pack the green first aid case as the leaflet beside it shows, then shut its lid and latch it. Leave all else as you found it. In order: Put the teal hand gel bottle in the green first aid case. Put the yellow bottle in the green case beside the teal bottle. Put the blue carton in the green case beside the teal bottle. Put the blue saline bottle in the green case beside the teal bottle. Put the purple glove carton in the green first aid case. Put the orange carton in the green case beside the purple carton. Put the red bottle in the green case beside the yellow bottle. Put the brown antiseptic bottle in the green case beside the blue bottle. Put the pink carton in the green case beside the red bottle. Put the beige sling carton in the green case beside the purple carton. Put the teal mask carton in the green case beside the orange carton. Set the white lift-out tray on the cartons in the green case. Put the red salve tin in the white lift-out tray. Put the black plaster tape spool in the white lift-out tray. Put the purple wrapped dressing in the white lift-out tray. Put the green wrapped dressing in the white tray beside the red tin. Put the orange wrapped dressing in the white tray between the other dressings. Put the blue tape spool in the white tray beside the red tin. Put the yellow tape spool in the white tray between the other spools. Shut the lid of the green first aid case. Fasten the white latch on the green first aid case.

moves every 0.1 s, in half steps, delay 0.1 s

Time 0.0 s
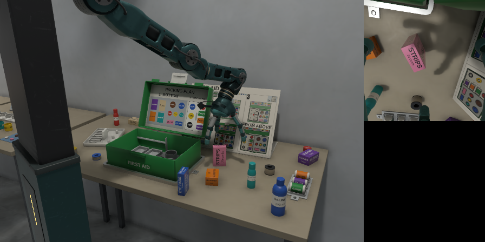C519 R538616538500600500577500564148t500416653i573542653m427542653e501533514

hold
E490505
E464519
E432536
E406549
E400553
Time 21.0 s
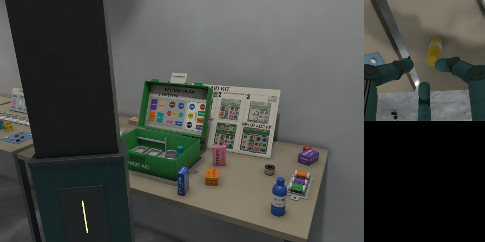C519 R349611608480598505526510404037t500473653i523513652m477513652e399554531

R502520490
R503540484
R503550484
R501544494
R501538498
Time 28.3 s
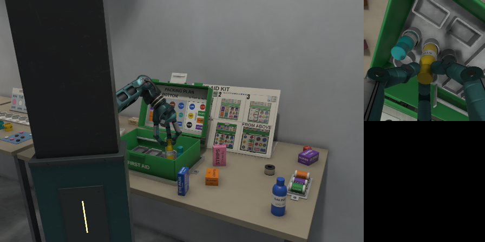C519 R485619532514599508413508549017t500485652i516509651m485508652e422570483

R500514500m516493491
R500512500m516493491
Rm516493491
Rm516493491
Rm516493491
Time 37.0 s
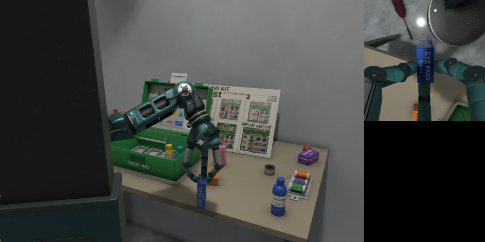C519 R513610443497599487422506562024t500481652i519511652m483510652e441570439

Ri491492496 B492500499
Ri491492496 B500500492
Ri491492496 B501500479
Ri491492495 B500500463
Ri491492495m509496496 B500500450
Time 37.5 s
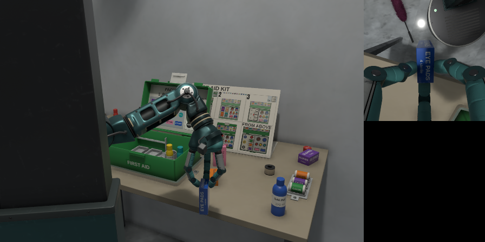C519 R514610439497599486425506566024t500481652i519511652m483510652e443570437

R501498492i491492495m509496496 B500500440
Ri491492495 B500500432
R500500500i491492495 B500500426
Ri491492495 B500500422
Ri491492495m508496496 B500500421
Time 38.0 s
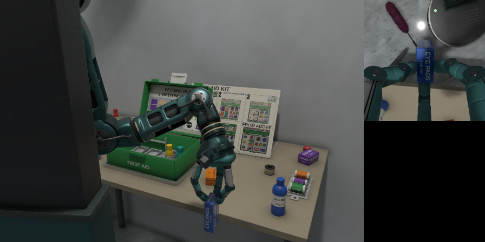C519 R518610417493599488444506582024t500481652i519511652m483510652e448570434

Ri491492495m508496496 B500500423
Ri491492495m508496496 B500500427
Ri491492495m508496496 B500500434
Ri491492495m508496496 B500500443
Ri491492495m508496496 B500500455
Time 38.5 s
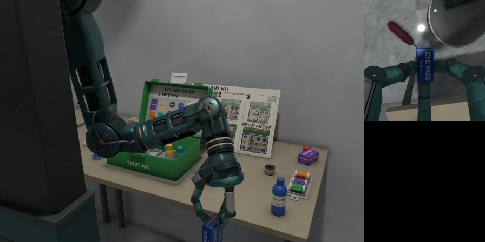C519 R517610396491599490466506594024t500481652i519511652m483510652e453570429

R500500502i491492495m508496496 B500500468
R500500502i491492495 B500500482
Ri491492495
R500498502i491492495
Ri491492495
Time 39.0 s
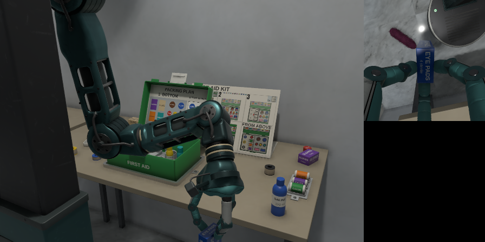C519 R515610391490599491472506596024t500481652i519511652m483510652e454570428

Ri491492495
R500500500i491492495
Ri491492495
Ri491491495
Ri491491495
Ri491491495
Ri491491495
R500500502i491491495
R497496517500498500500i491491495m507496497
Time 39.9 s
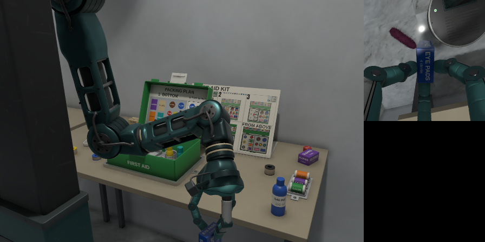C519 R515610391490599491472506596024t500481652i519511652m483510652e454570428

R493494540500494500500i491491495
R486488569498488500500i491491495
R482484594498482500500i491491495
R477482614500474500500t501508496i491491495
R475482622500468500500i491491495
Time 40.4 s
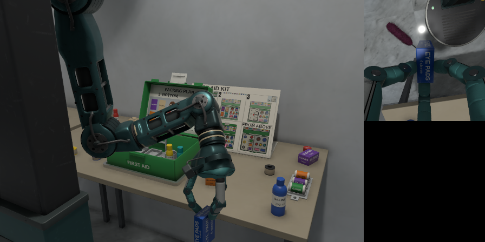C519 R512607410492599488460508591024t500481652i519511652m483510652e447571431

R473480624500460502500i491491495
R473480626500454502500i491491495
R471480627502446502500i491491495
R469480627502442502500i491491495
R469480625503438504500i491491495
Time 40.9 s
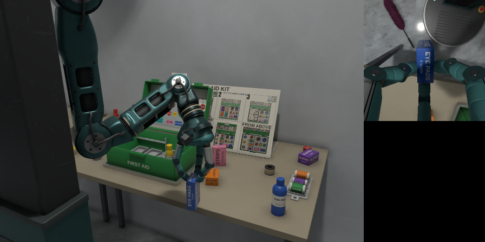C519 R505602442497599484426508566024t500481652i519511652m483510652e442571430

R467480626501436504500i491491495
R467480625501434504500i491491495
R467480627502434502500i491491495
R465482626503434504500i491491495
R463482626501434504500i491491495
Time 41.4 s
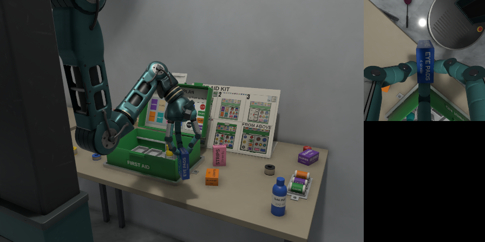C519 R496597474504599484401507515024t500481652i519511652m483510652e446570435

R463482626501436504500t501508497i491491495
R461484627503438504500t501508497i491491495
R460490623503440504500t501508497i491491495
R463498616500444502500i491491495
R470510599500454502500i491491495
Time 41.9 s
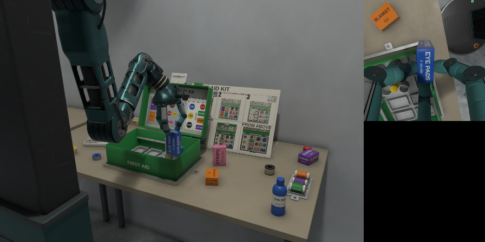C519 R486594505510599487408504462024t500481652i519511652m483510652e449568450

R477524575502466502500t501508496i491491494
R487546545502482502500t501508496i491490494
R495562519502492502500t501508496i491491494
R499566504t501508497i491491495
R500562500t501508497i491491495
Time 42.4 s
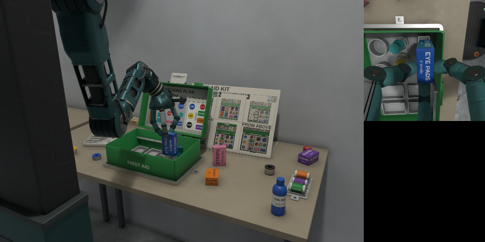C519 R483606516511599489415503448024t500481652i519511651m483510652e448568451

R500550500t501508497i491491495
R500538500i491491495
R500522500t501508496i491490495
Rt501508496i491490495
Rt501508496i491490495
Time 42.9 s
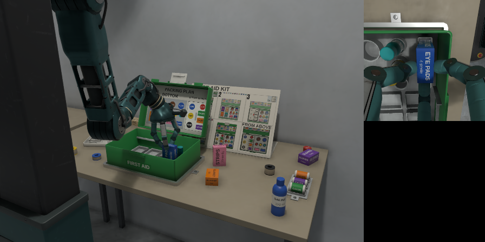C519 R483614516511599490415504448024t500481652i519511651m483510652e447568449

Rt501508497i491490495
R500500500t501508497i491490495
R500504498500500502500t501508497i491490495
R502510498501502504500i491490495
R502522498t501508496i491490495m506496497
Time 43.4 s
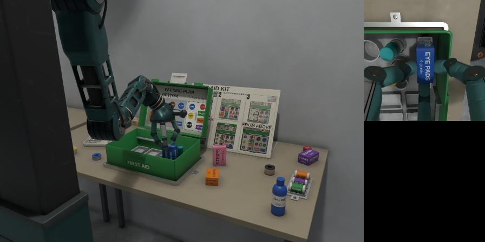C519 R483615516509599490415503448024t500481652i519511651m483510652e448569449

R502532498t501508496i491490495
R500534498t501508496i491490495
R500528500t501508497i491490495
R500522500t501508497i491490495
R500518500t501508497i491490495
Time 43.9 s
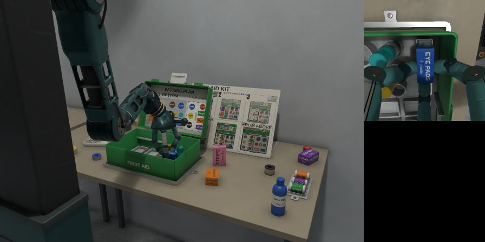C519 R483623516509599490414502448024t500481652i519511651m483510652e447569448

R500510500i491490495
Rt501508496i491490495
Rt501508496i491490495
Rt501508496i491490495
Rt501507497i493492496m505497497
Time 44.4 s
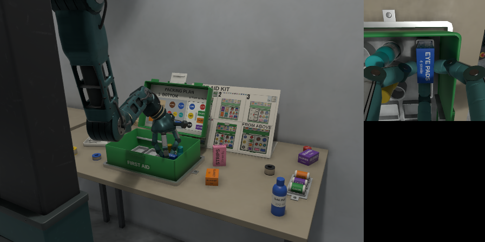C519 R483624516509599490414502448024t500481651i519511651m483510652e447569448

Rt500503499i497497499m502499499
Rt500499500i501500500m499500500
Rt500499500
Rt500498500i501501500m498501500
Rt500498500i502501500m498501500
Rt500497500i503501500m497502500
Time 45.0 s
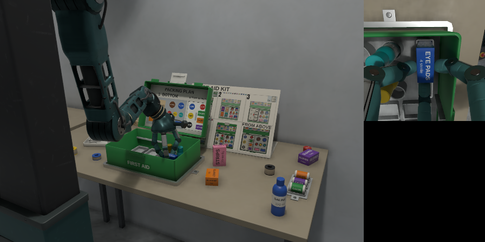C519 R483624516509599490414502448028t500479652i521512652m481511652e447569448

hold
Rt500497500m497502500
Ri499500500
Rt500498500
hold
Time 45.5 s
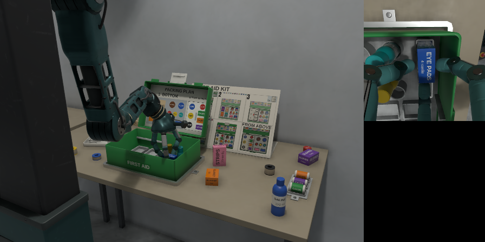C519 R483624516509599490414502448035t500474652i523513652m477513652e447569448

Ri500500501
hold
Rt500499500
R500498500
R500484500
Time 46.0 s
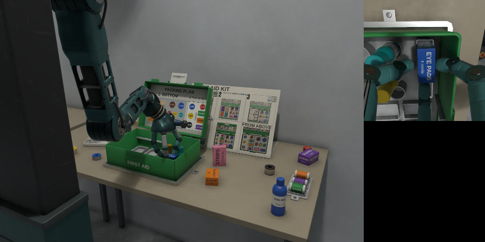C519 R483624516509599490414502448036t500473652i523513653m477513652e447569448

R500468500
R504452497502502500500
R513444492500506500500
R535446478500516502500
R557454464502528502500
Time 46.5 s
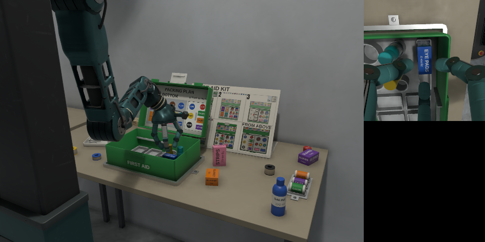C519 R488611513507599490411502455036t500473652i523513653m477513652e448569449

R580464448502540502500
R597470437502548500500
R603474429502550500500
R603478427502550500500
R603482429504546499500
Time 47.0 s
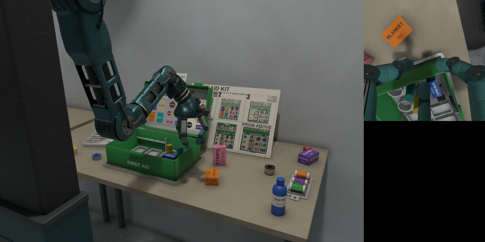C519 R510604498503600491400502492036t500473652i523513653m477513652e455568449

R603486429504544497500
R603486427502540498500
R603488427502536498500
R603488427504532499500
R603488425504530499500
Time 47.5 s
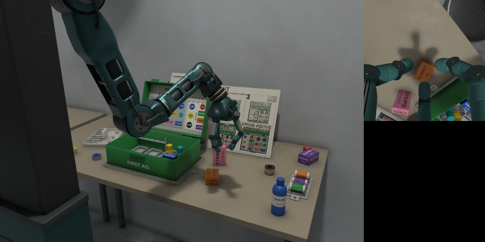C519 R537601479500600494404502527036t500473652i523513653m477513652e469564450

R601490426502526500500
R601492426504520499500
R599498426504516499500
R595504427506514499500
R578516438506512497500
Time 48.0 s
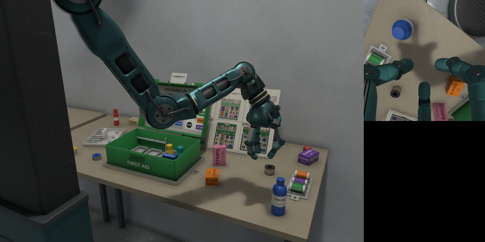C519 R562600459499600498410499544036t500473652i523513653m477513652e487557447

R561524453504508497500
R534532474
R513532492
R500522500
R498508502
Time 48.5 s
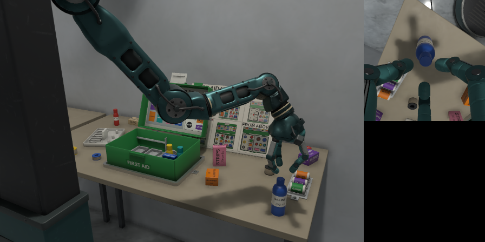C519 R571607453499600500412499547036t500473652i523513653m477513652e492554444

hold
hold
R498518498502500500500
R497534496
R495542497
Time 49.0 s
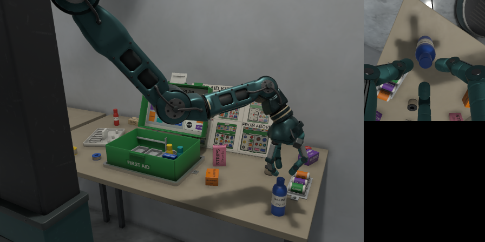C519 R571612452500600501412499547036t500473652i523513653m477513652e492555444

R500536498
R500530500
R500522500
R500512502
hold
